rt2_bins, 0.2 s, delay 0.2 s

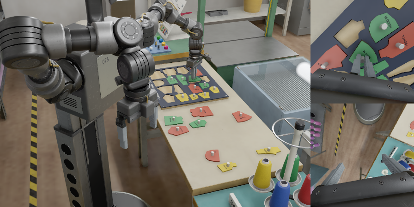R 439 -295 435, 0 0 -100, 13 99 0, 110. L 83 753 38, 0 0 -100, -4 -100 0, 11. Base. Camera 910 -931 1033, -46 71 -54, 84 54 -1

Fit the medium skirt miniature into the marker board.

0 128 128 128 128 128 128 0 128 128 126 128 128 128 255 128 128 128
